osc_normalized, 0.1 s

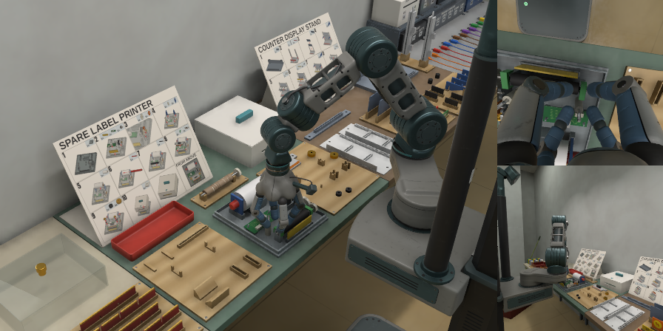R 359 185 64, -5 1 -100, 62 78 -3, 36, tips 0 -27 158, 27 0 157, 0 27 157, -27 0 157. Base. Camera -374 1217 1130, 51 -64 -58, -77 -64 2

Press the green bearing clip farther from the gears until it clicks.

[0.028, -0.007, 0.002, 0.000, -0.019, 0.154, 0.55, 0.000, 0.000, 0.000, 0.000, 0.000, 0.000, 0.000, 0.000, 0.000, 0.000, 0.000, 0.000, 0.000, 0.000, 0.000]
